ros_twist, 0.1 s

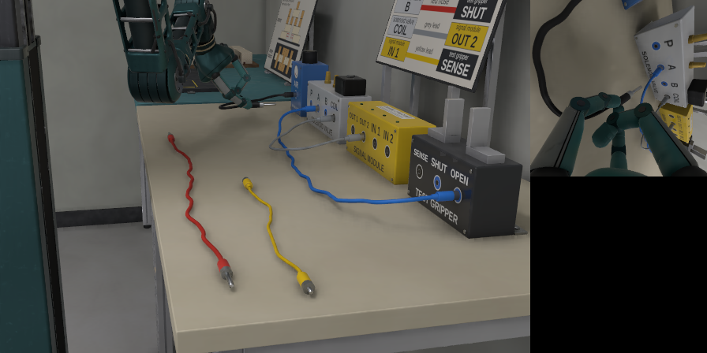R 350 357 884, 65 -16 -75, 33 -83 46, 12, tips 0 -6 147, -19 -11 99, -13 8 152. Base. Camera 65 -1067 1145, 21 93 -29, 98 -22 1

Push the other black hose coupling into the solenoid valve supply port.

twist: {linear: {x: 0.059, y: 0.040, z: -0.032}, angular: {x: 0.00, y: 0.22, z: 0.57}}
gripper: {position: 0.000}
thumb: {thumb_x: 0.000, thumb_y: 0.000, thumb_z: 0.000}
index: {index_x: 0.000, index_y: 0.000, index_z: 0.000}
middle: {middle_x: 0.000, middle_y: 0.000, middle_z: 0.000}
cmd_vel: {linear: {x: 0.000, y: 0.000}, angular: {z: 0.00}}
